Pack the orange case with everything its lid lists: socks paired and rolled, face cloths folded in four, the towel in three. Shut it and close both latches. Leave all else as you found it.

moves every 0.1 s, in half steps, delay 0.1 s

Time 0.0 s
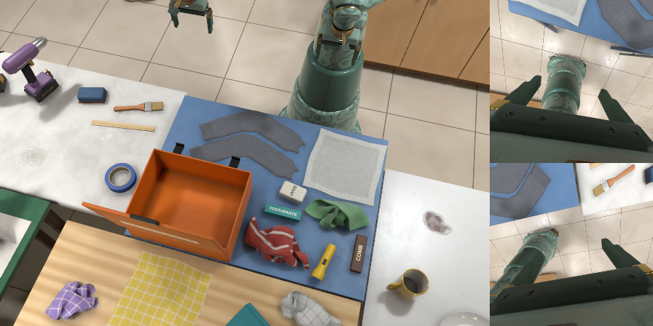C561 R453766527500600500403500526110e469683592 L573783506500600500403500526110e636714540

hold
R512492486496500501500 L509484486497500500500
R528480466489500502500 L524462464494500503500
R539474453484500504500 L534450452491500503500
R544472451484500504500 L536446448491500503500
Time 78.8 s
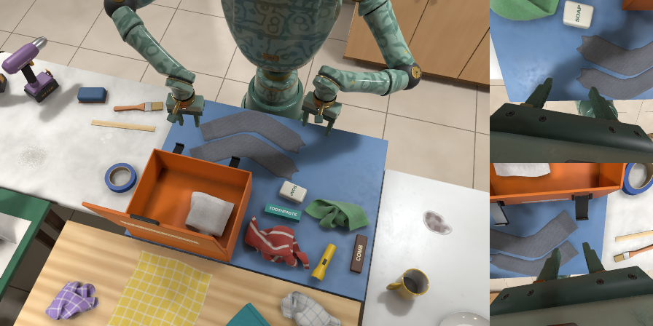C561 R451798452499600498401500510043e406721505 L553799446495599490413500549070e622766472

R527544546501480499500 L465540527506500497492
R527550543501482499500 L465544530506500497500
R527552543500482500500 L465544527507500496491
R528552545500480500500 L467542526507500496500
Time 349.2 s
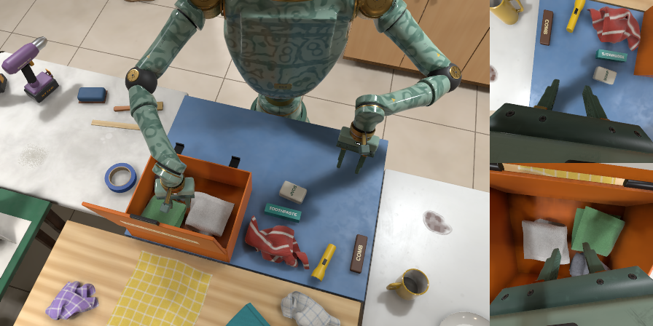C561 R445811383499600491400498492043e421748456 L575795405486593465407500536046e645753460

R533500497500468497500
R531510498500466500500
R531516498500466500500
R533516497500464500500
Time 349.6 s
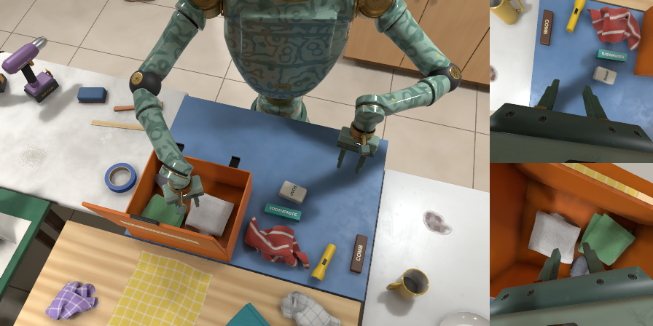C561 R452812382502600492405500468043e424749454 L575795405486593465407500536046e645753460

R533514497500464500500
R531514498500464500500
R531516498500464500500
R531516498500466500500
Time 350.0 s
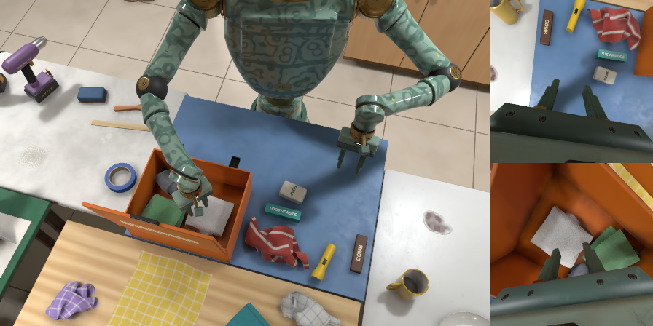C561 R459816381505600493418500443043e428751452 L575795405486593465407500536046e645753460

R531514498500466500500
R531516498499464499500
R531526498499464499500
R528534498500466500500
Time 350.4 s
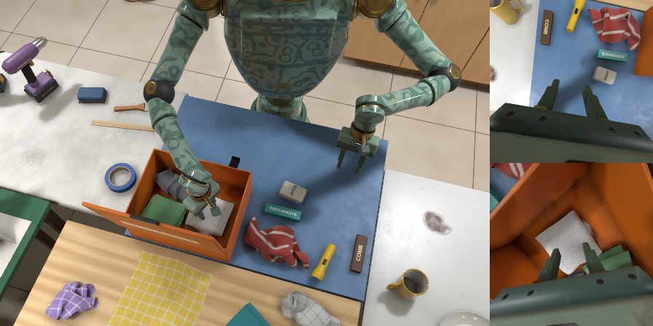C561 R466820381507600495437500422043e433754450 L575795405486593465407500536046e645753460

R528538498500466500500
R530540500500464500500
R528540501500464500500
R527536500497468500500
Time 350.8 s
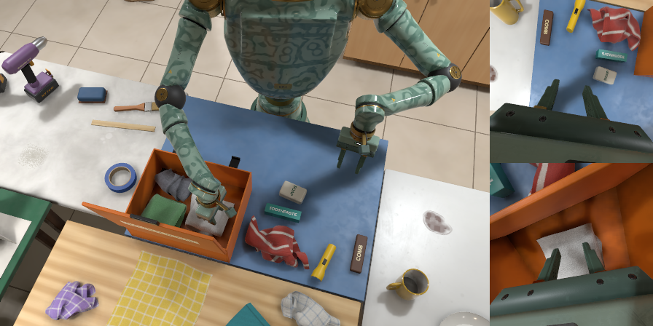C561 R473829381508600497461501408043e441757448 L575795405486593465407500536046e645753460

R516522499497480500500
hold
R500498500500500500500
hold
R501498501
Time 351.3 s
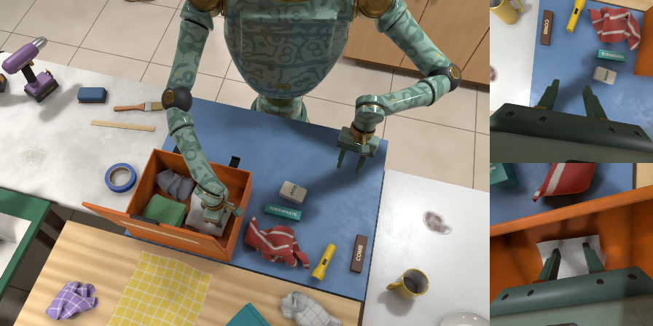C561 R476833380508600498472500404043e446759447 L575795405486593465407500536046e645753460

hold
hold
R501508501
R503516500
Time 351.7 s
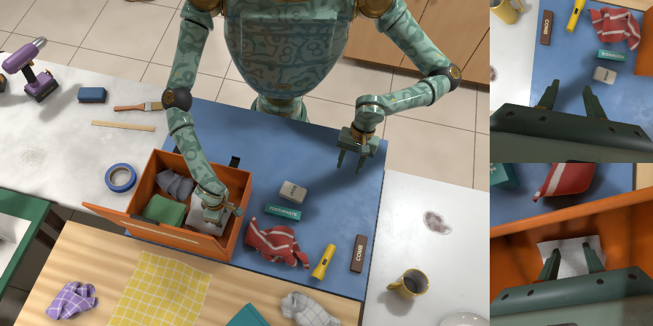C561 R476833380508600498472500404043e446759447 L575795405486593465407500536046e645753460

R504518502
R504518502
R503518500
R504516502
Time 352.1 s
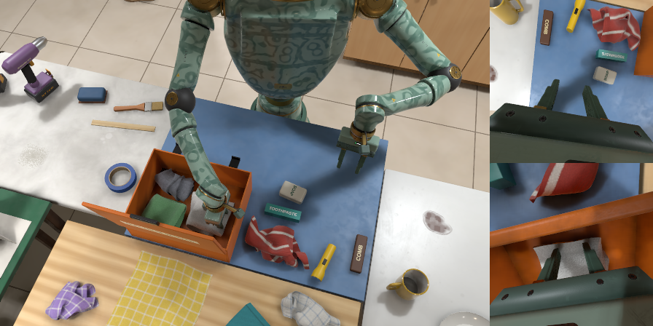C561 R476837381508600498472500404043e448760447 L575795405486593465407500536046e645753460

R503514503
hold
hold
R501512501501500499490
R503512503501500499490
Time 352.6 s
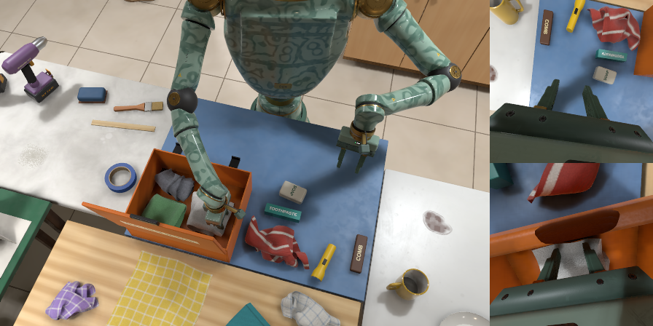C561 R477837380508600497472499404043e450761447 L575795406486593465407500536046e645753460

R503512503500500500490
R500512503500500500503
R500512503501500499494
R500512503501500499490
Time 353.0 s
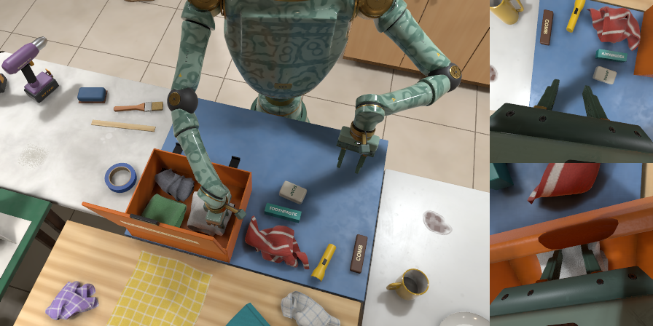C561 R477837380507600497472499404036e450761447 L575795406486593465407500536046e645753460

R500512503
hold
R500512503501500499492
hold
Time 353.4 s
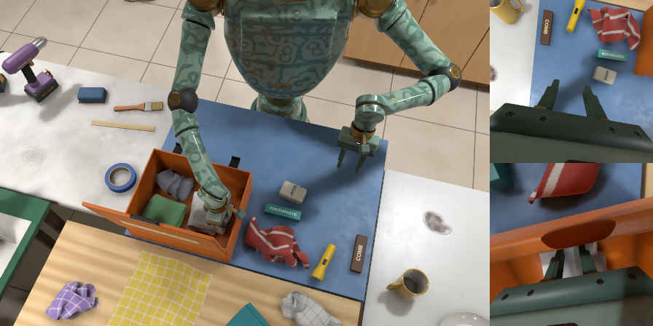C561 R477837380508600497472500404028e450761447 L575795406486593465407500536046e645753460

R500512503500500500490
R500512503500500500490
R498512504501500499496
hold
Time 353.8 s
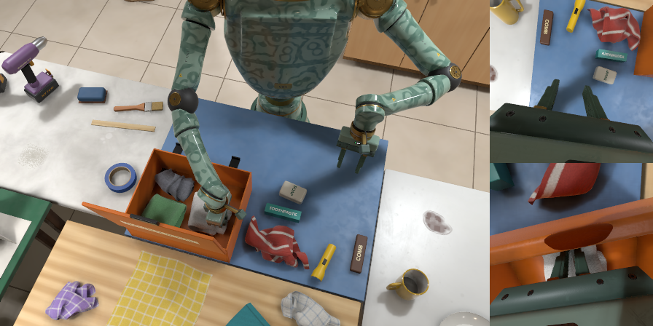C561 R477837380508600497472500404012e450761447 L575795406486593465407500536046e645753460

hold
hold
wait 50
R501500504
R506488503499500496500
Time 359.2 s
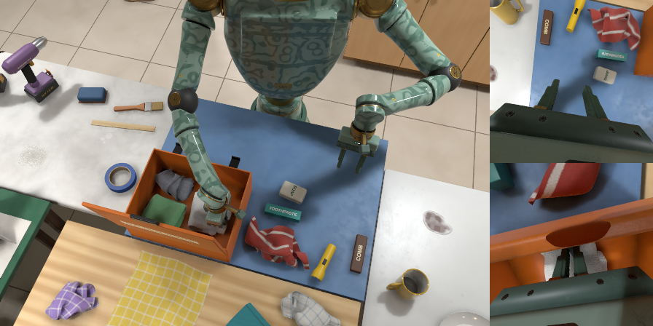C561 R477837380508600498472500404009e450761447 L575795406486593465407500536046e645753460

R513486499498502489500
R516484496496500484495e483496502
R507482499496500487500e476494506
R491480503496500490500
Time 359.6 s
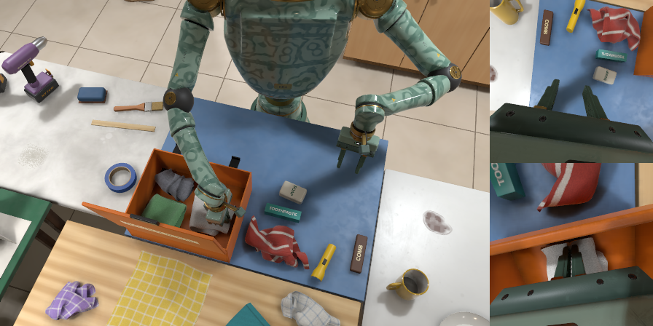C561 R480834380516599495472500404004e447760447 L575795405486593465407500536046e645753460

R484478504496500490500
R483478505497500491500
R484478506497500491500
R484478506497500491500
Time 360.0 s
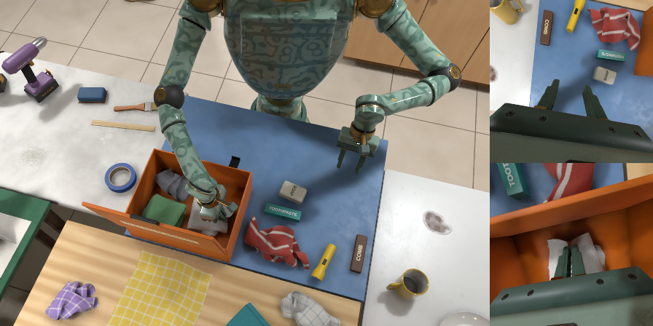C561 R477829381523597493472500404004e440760450 L575795405486593465407500536046e645753460

R483480505497500491500
R480482505497500491500
R479482506499500490500
R479482506497500491500
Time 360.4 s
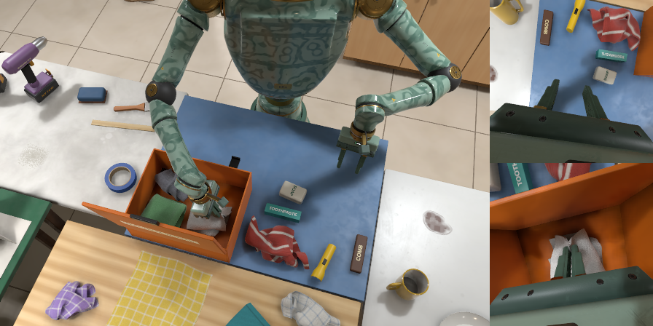C561 R473825382530595491472500404004e433759453 L575795405486593465407500536046e645753460

R480482508497500491500
R478482509497500491500
R477480508497500491500
R479480506497500491500
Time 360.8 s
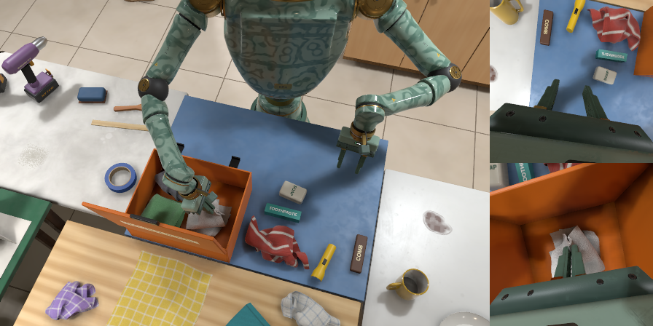C561 R468821383536593490472500404004e427758457 L575795405486593465407500536046e645753460

R479484506497500491500
R477488508497500491500
R477490508499500493500
R477488508497500494500
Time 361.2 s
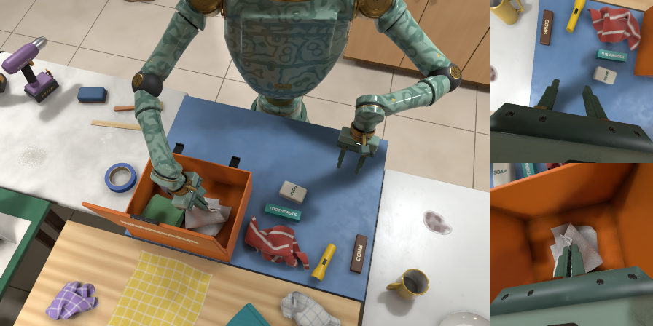C561 R463818385542590488472500404004e422758461 L575795405486593465407500536046e645753460

R479488506497500494500
R476490506497500494500
R477490508499500493500
R477490508499500493500
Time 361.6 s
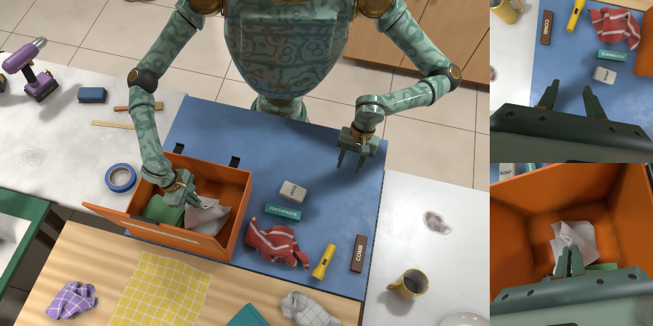C561 R458815386546588487472500404004e419757464 L575795405486593465407500536046e645753460

R477494508
R477500508
R476502506
R479504506
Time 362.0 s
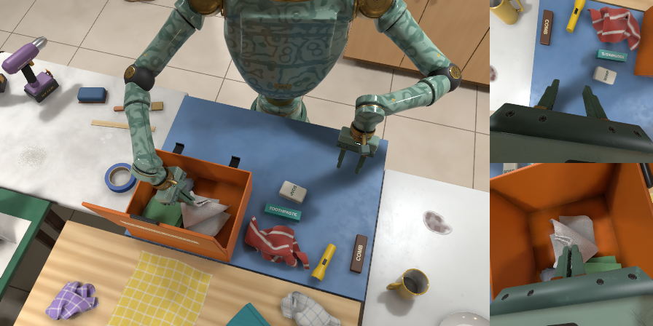C561 R452815388548587486472500404004e416756466 L575795405486593465407500536046e645753460

R494512503501500507500
R510518499504500516500
R517522495504500519500
R517522495505500517500
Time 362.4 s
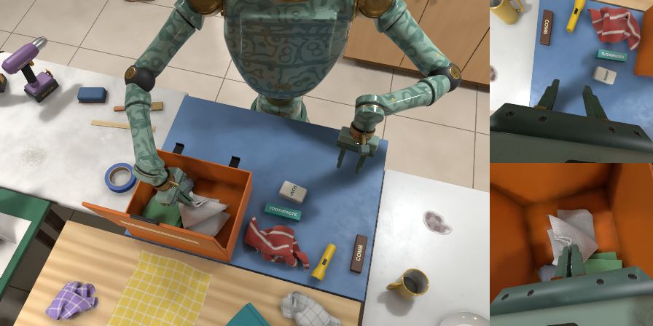C561 R452818388542590488472500404004e417756466 L575795405486593465407500536046e645753460

R516520496505500517500
R516516496504500516500
R517514495504500513500
R516516496505500514500
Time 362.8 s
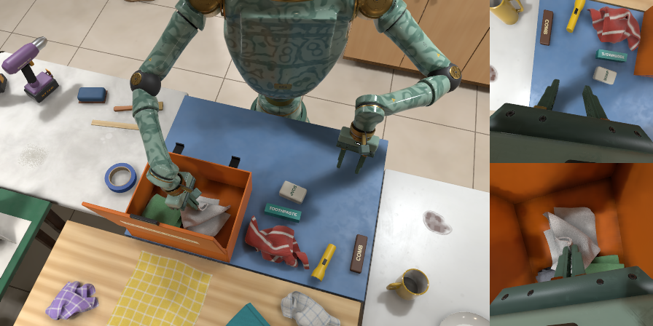C561 R456822387530595491472500404004e421757461 L575795405486593465407500536046e645753460

R516518496504500516500
R516514496502500514500
R509508497
R503502500
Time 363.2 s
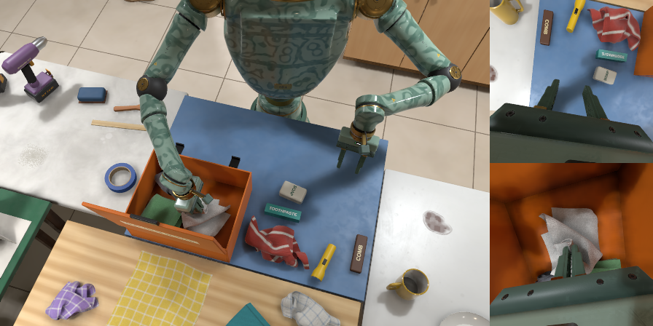C561 R459826386520598494472500404004e426758457 L575795405486593465407500536046e645753460

hold
hold
R510484499
R521468497
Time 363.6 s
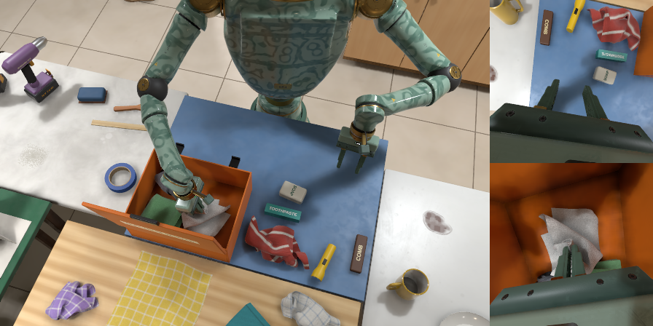C561 R459826386520598494472500404004e427758457 L575795405486593465407500536046e645753460

R524462497501498501500
R524462497
R523464495
R523462495
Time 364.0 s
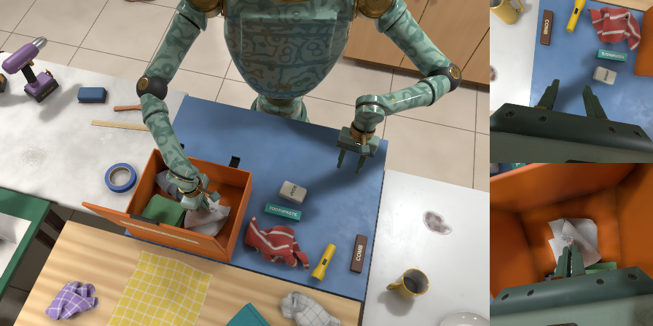C561 R465817385520598495472500404004e427755455 L575795405486593465407500536046e645753460

R518458499 L500498500499504501500
R513452502499498501500 L499496501497508500500
R508450503500498503500 L499496501496510501500
R508448503 L499496501497510503500
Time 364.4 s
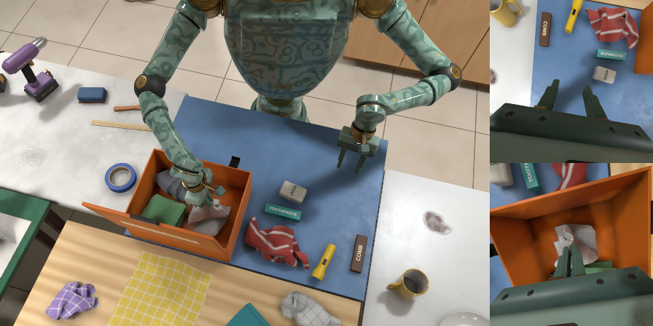C561 R468808384519598494473500404004e427752453 L575794405485592465408500540046e645753460

R510448502501498501500 L499496501497510503500
R510450502 L499496501496510501500
R510450502500498503500 L500496500497510500500
R508448503 L499494501496510501500
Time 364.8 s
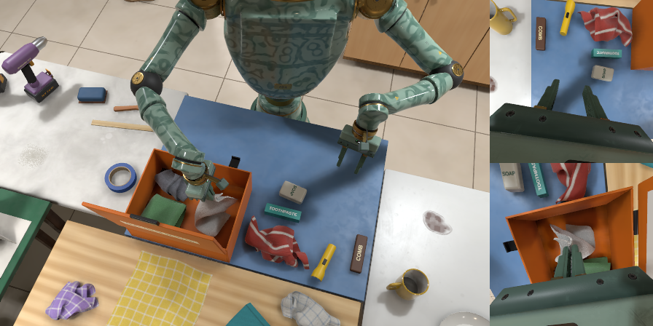C561 R470796385518598495474500403004e425746451 L574794405480591464412500547046e647753462

R507438507501498501500 L494490503491516505500
R504430510 L488488505490524510500
R502426511500496500500 L487486507488528511500
R502426511 L487484507487528512500
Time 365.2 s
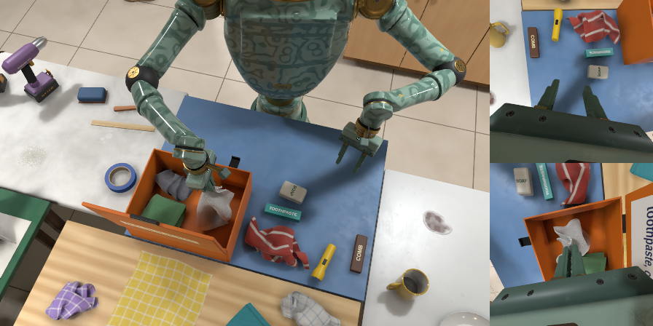C561 R471782386517599495475500403004e424739449 L573792406471588462420499559046e649752465

R504426513500496500500 L487486507487528512500
R504428513500496500500 L488486508487528512500
R504428510500496500500 L488484508487528512500
R505426512501496499500 L487484509488528511500
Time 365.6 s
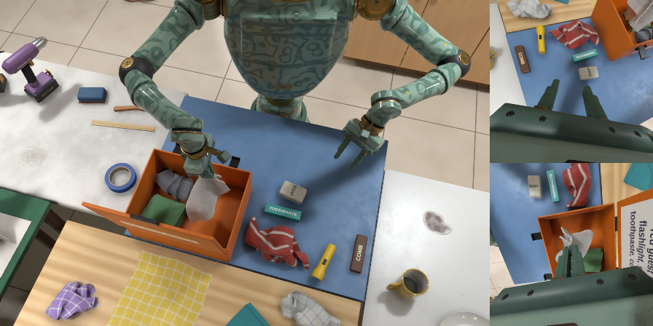C561 R472766389517598496478499403004e422730449 L570789407454580462435499576046e653751470

R509428516501496499500 L484484512490526512500
R513432520500494500500 L480482513491526517500
R518434522501494501500 L481480512492526518500
R518432522501494501500 L481480512494524517500
